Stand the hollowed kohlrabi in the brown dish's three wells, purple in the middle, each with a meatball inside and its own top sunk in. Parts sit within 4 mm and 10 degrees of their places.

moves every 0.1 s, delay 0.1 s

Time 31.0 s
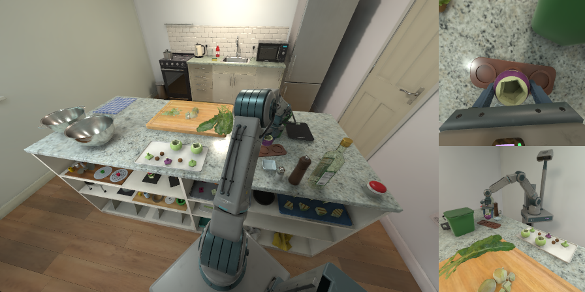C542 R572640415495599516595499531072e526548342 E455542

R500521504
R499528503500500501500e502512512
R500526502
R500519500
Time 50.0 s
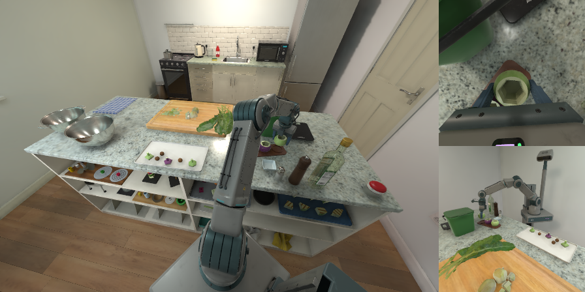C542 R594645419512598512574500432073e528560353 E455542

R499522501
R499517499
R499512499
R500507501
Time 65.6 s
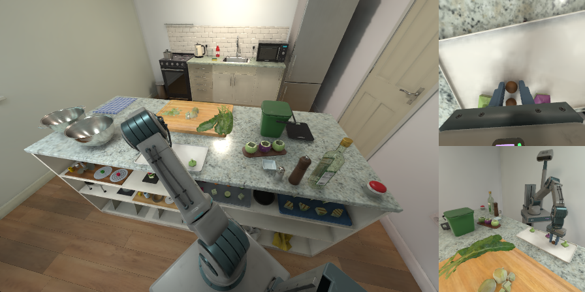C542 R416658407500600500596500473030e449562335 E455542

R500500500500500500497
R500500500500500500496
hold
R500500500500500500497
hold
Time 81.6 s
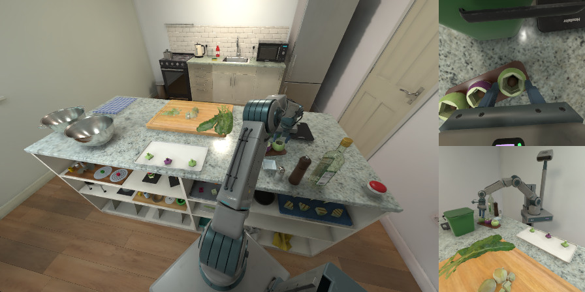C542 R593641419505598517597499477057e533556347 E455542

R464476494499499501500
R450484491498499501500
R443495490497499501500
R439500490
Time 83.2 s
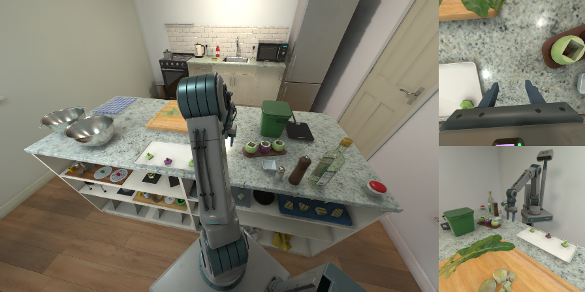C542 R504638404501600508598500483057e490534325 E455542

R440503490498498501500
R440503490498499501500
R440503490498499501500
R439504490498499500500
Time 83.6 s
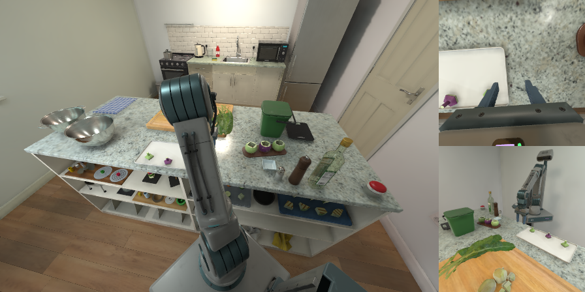C542 R480639400501600505599500484057e482535323 E455542

R440504490498499500500
R440503490498499501500
R440503489498499501500
R440503490498499501500
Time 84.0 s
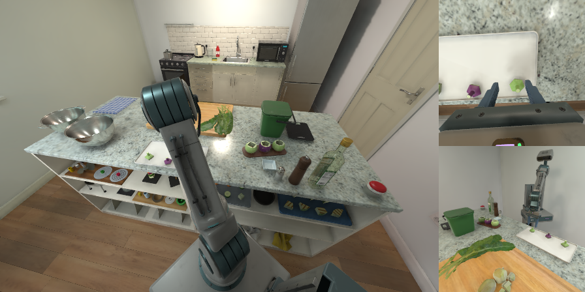C542 R456640396500600502599500486057e473537322 E455542

R442505490
R447506491499499501500
R459509493499499500500
R475510496499499500500
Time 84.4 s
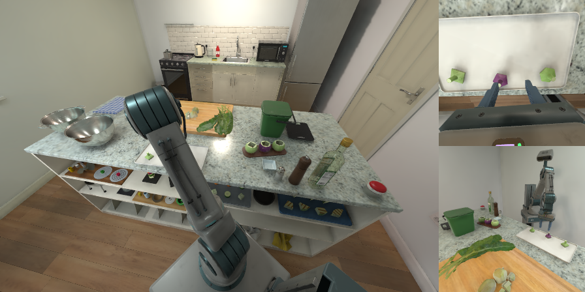C542 R433642393500600500599500487057e464542323 E455542

R489509498
R497505499
hold
R500500500
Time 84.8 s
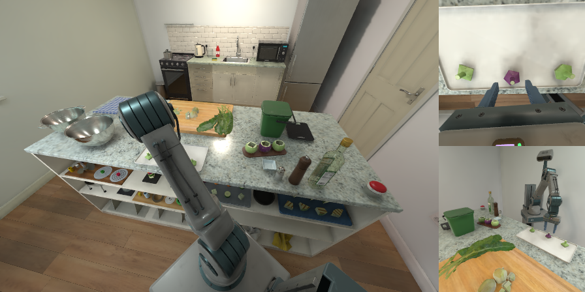C542 R428645392500600500599500488057e462544324 E455542

hold
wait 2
R500510501500500500495
R500520501
R500527501
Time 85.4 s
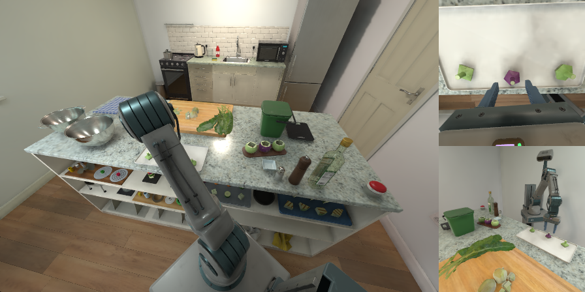C542 R428648392500600500599500488052e461545325 E455542

R500525501
R500518500
R500511500
R500505500
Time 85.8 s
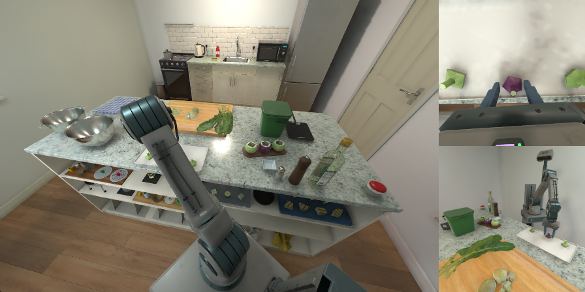C542 R428656392500600500599500488052e459548327 E455542

hold
hold
hold
R500499500500500500497
hold
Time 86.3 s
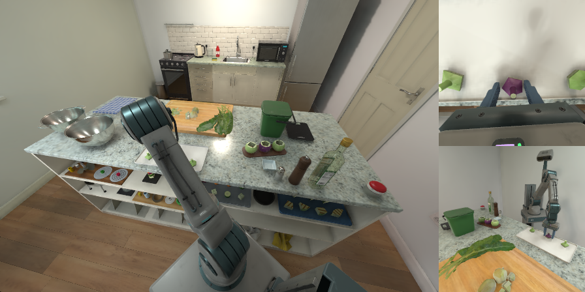C542 R428657392500600500599500488052e459548328 E455542

hold
R500500500500500500497
hold
R500500500500500500497
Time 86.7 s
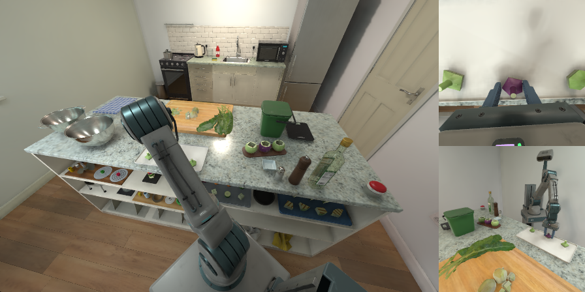C542 R428657392500600500599500488046e459548328 E455542

hold
hold
R500496500
R500488500
R509478502500501500500
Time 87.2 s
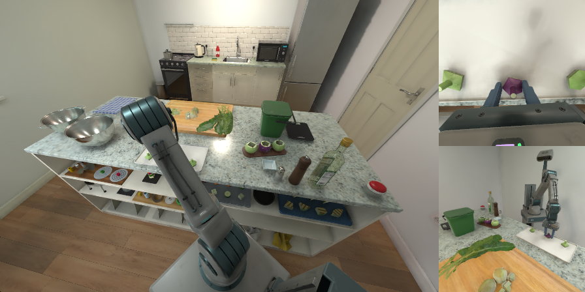C542 R428656392500600500599500488044e459547327 E455542

R524471504500503500500
R541472507500504500500
R552479509500505500500
R558487511500505500500
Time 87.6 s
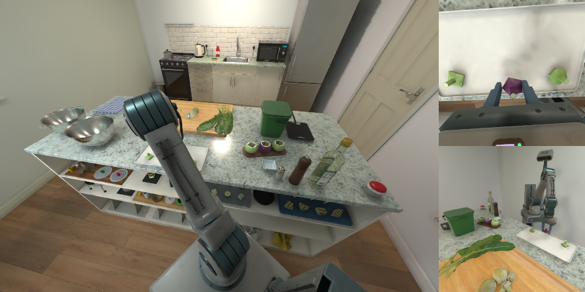C542 R439646394500600500599500484044e468541324 E455542

R560492511500505500500
R560494511500504500500
R560494511500504500500
R560494511500505500500
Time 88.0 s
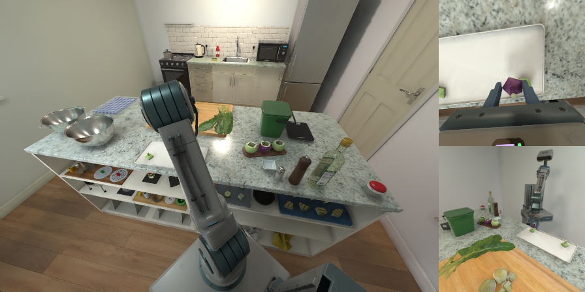C542 R463642398499600500597501478044e478537325 E455542

R560494511500505500500
R559494511500505500500
R560494511500505500500
R560494511500505499500
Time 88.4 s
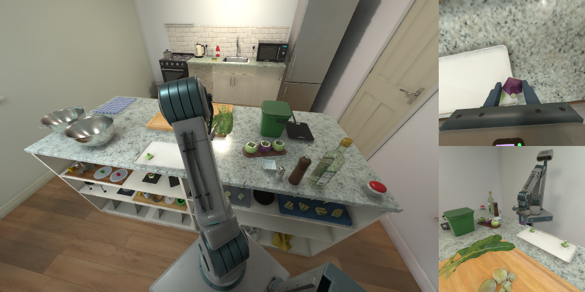C542 R488640403499600500596501471044e487537328 E455542

R560494510500505499500
R559494511500504500500
R560494510500504500500
R560494511500505500500
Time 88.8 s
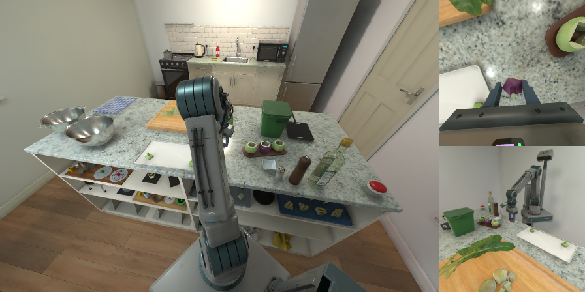C542 R512638407499600500594501465044e495538333 E455542

R559494511500505500500
R559494511500505500500e519512518
R560494510500505499500
R559494510500505499500
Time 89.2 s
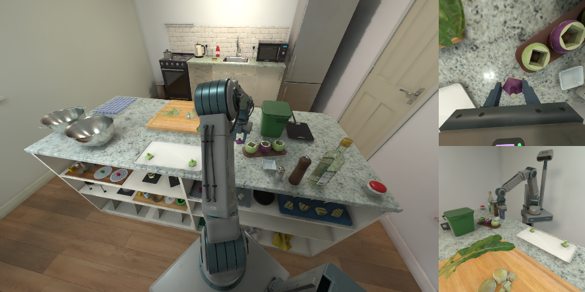C542 R536635411499600500591501458044e503543340 E455542

R559494510500504500500
R558496511500504500500
R557498511500504500500
R546501508500504500500
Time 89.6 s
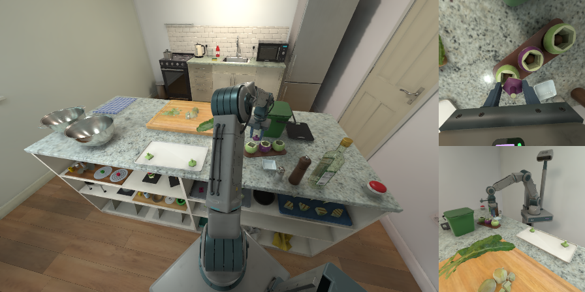C542 R560633415499600500588500453044e515550347 E455542

R531506505500503500500
R514507503
R504505501
R501501500
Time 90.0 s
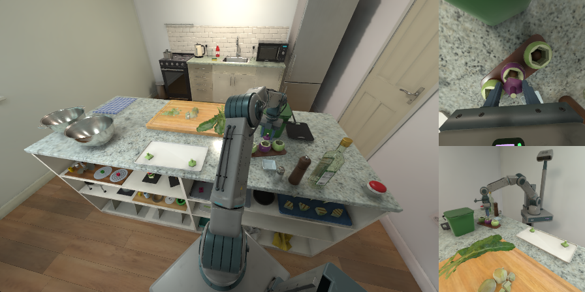C542 R571635417499600499586501450044e521555350 E455542

hold
hold
R500511501501501500500
R500520501
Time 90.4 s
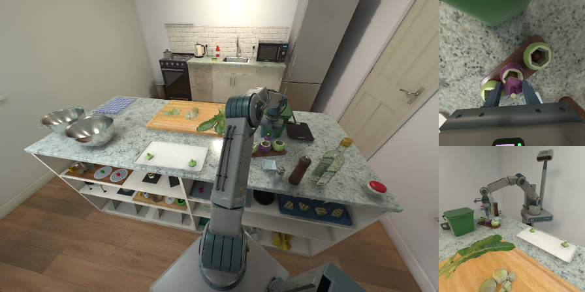C542 R572635417499600500586500450044e521555350 E455542

R500521500
R500513500
R500508500
R500506500
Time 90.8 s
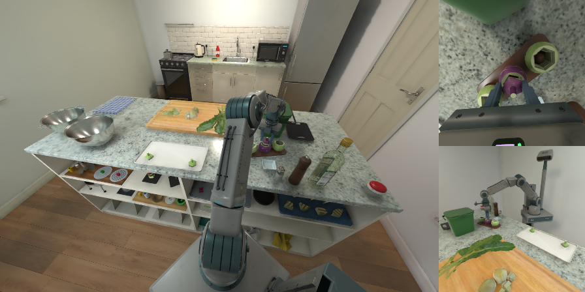C542 R572643418499600500586501449044e521557352 E455542

R500505500
R500504499
hold
hold
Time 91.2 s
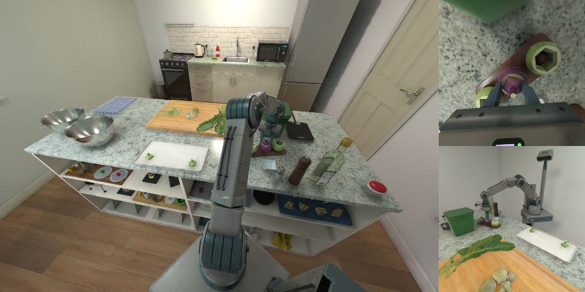C542 R572645418499600500586501449044e521557352 E455542

hold
R500500500500500500509
hold
R500499500
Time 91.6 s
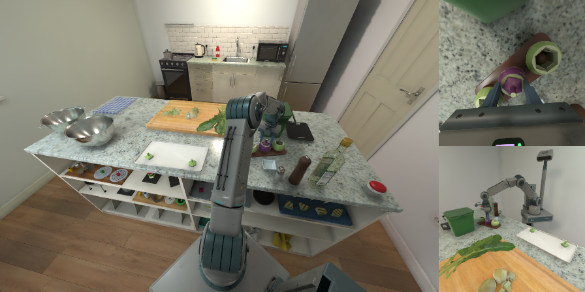C542 R572645418499600500586501449053e521557352 E455542

R499494500
R498488500
R490479499
R480474498
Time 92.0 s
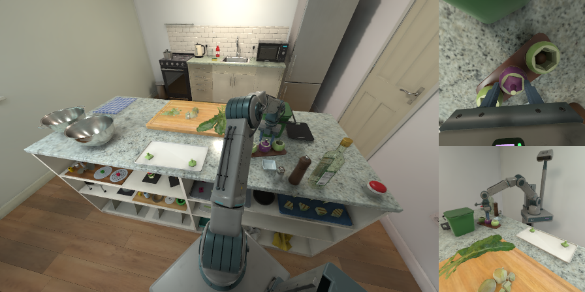C542 R571642418499600500586501449053e520555351 E455542

R463478496
R449488495499501500500
R440496495
R439500495
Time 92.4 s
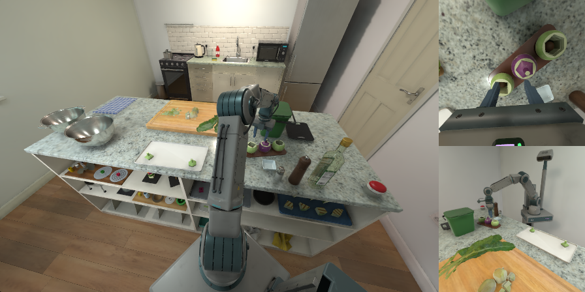C542 R555634416499600500586501448053e509547345 E455542

R439502494500500500500
R440503494500501500500
R439503495
R439503495
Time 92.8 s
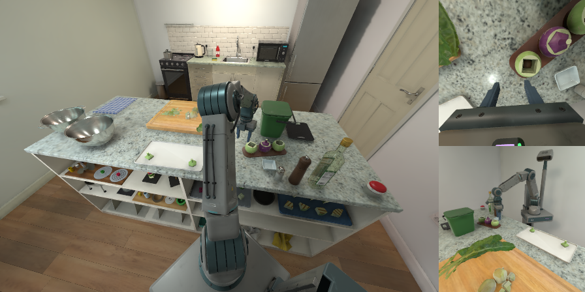C542 R530635414500600500585500447053e498542339 E455542

R439503495500500500500
R440502494
R440502494500501500500
R440503494
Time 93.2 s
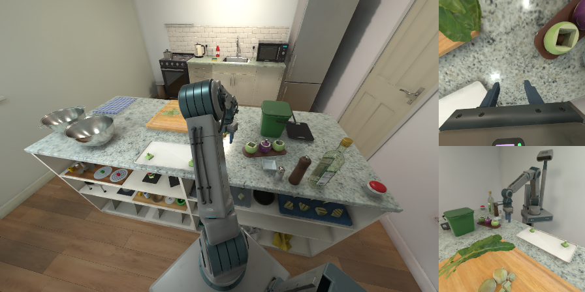C542 R506636412500600500585500447053e488540334 E455542

R439503495
R439503495
R439503495500501500500
R439503494
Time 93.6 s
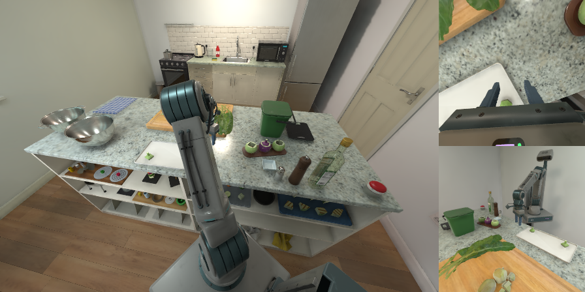C542 R481638410500600500584500446053e478541331 E455542

R440503494
R440503494
R440503495
R439503494500501500500e471512496
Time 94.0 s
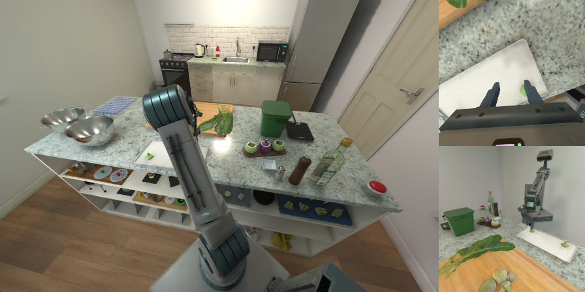C542 R457639408500600500584500446053e469544330 E455542

R439503494
R439503494
R440503495
R440503495
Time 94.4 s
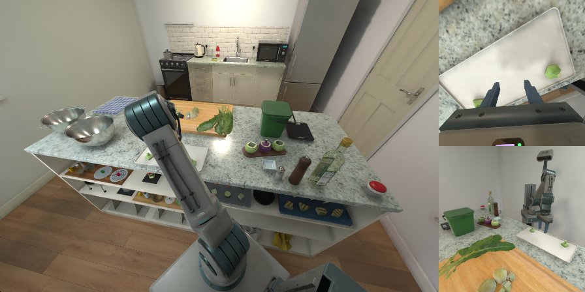C542 R432640406500600499583500445053e457550329 E455542

R440503494
R441504494500501500500
R448505495
R458507496
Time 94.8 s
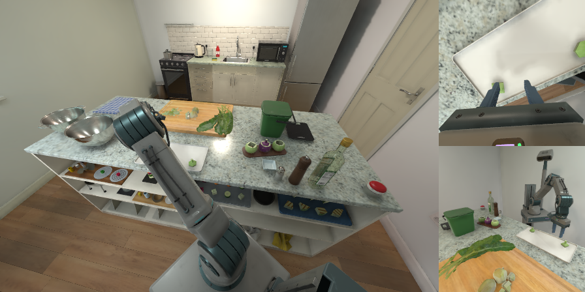C542 R408641403500600499583499444053e447560330 E455542

R473509497
R486510499
R495506500
R499502500
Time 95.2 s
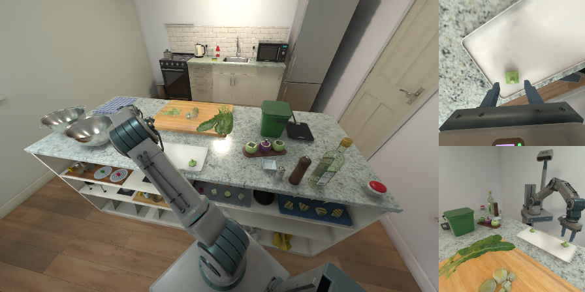C542 R398645403500600499583499444053e443565331 E455542

hold
hold
hold
R501510500501500500492
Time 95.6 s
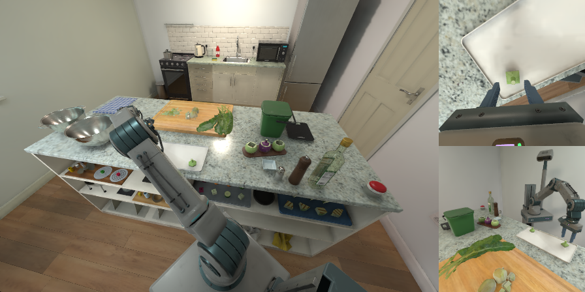C542 R398645403500600499583499444053e443565331 E455542

R503520499
R503527499
R502525500
R501519500
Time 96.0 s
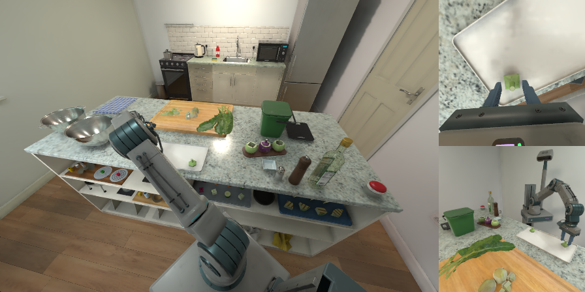C542 R399654402500600500583500444045e442567332 E455542

R500511500
hold
R500501500
hold
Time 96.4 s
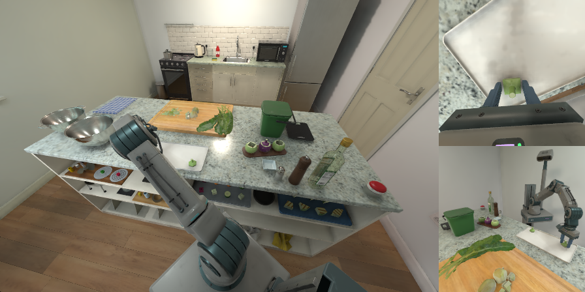C542 R399657402500600500583500444045e441568332 E455542

hold
R500500500500500500497
hold
R501500500500500500496
hold
R500499500500500500497
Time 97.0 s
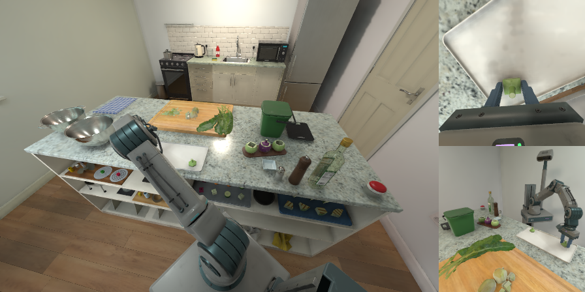C542 R399657402500600500583500444041e441568332 E455542

hold
R500500500500500500497
hold
hold
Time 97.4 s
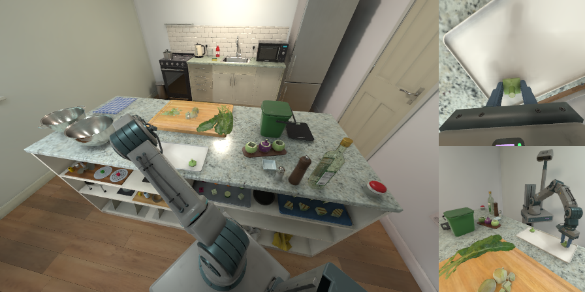C542 R399657402500600500583500444036e441568332 E455542

hold
R500497500
R500491500
R506481501
R517473501
R533471503500501500500
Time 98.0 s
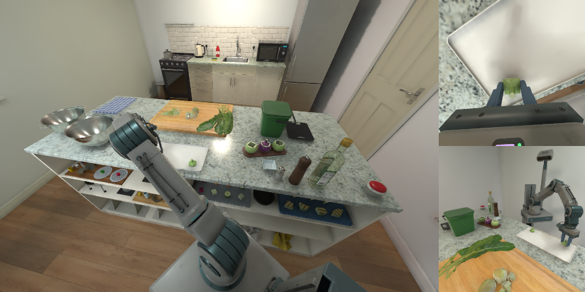C542 R400652402500600500583500444035e444564331 E455542

R547477504500502500500
R556486505
R560492506500501500500
R561494506500501500500
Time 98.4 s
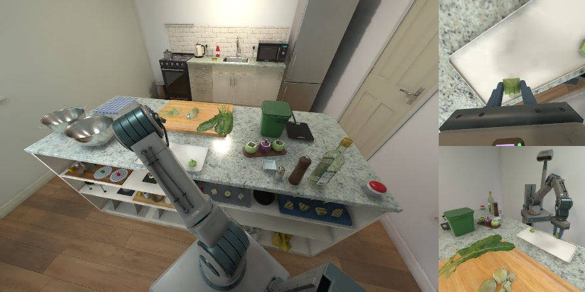C542 R419644404500600500582500443035e454553329 E455542

R561494506
R561494505500501500500
R560494505
R560494505500501500500
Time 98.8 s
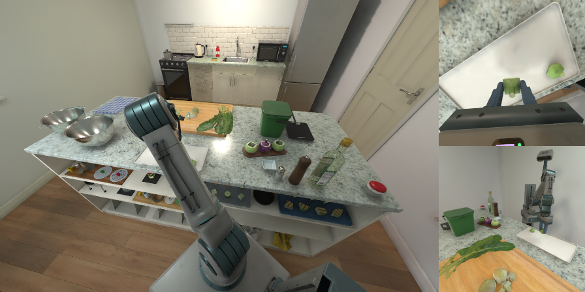C542 R444642406500600501581501442035e465545329 E455542

R560494506500502500500
R561494506
R561494506
R561495505499501499500
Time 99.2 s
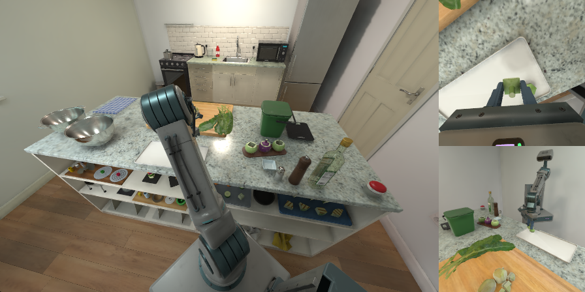C542 R468640408499600501580501440035e475541330 E455542

R560495505
R560495505500501500500
R561494505500501500500
R561494505500502500500
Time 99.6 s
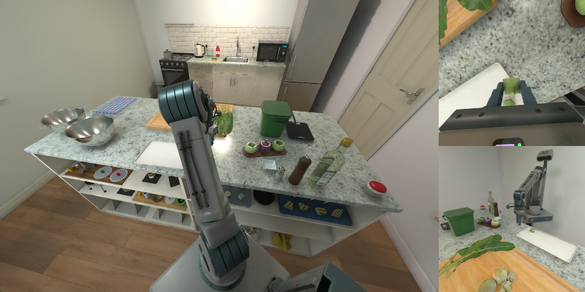C542 R493638410499600501579501439035e485540332 E455542

R560494506e519503510
R560495505
R560494505500501499500
R561495505
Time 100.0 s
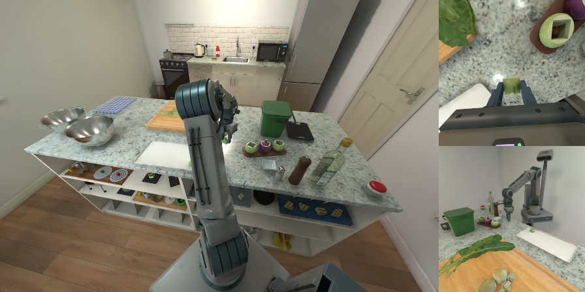C542 R518635412500600500578501438035e494541336 E455542

R560495506500501500500
R558496505500501500500
R553499504500502500500
R540502503
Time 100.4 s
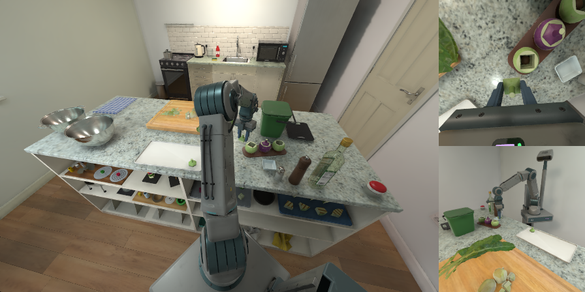C542 R541633414500600500577500437035e504545342 E455542

R524507502
R511507501
hold
hold
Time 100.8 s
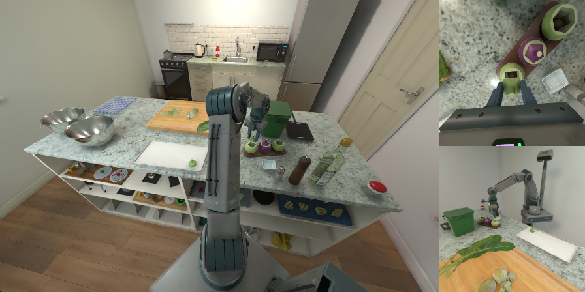C542 R551636415500600500577500436035e507547344 E455542

hold
R500500500
R500502500
R500511501
R500520501500499500500
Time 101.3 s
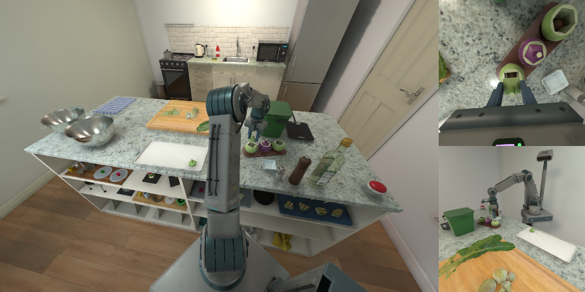C542 R551636415500600501577500436035e507547345 E455542

R500520501
R500513500
R500507500
R500506500
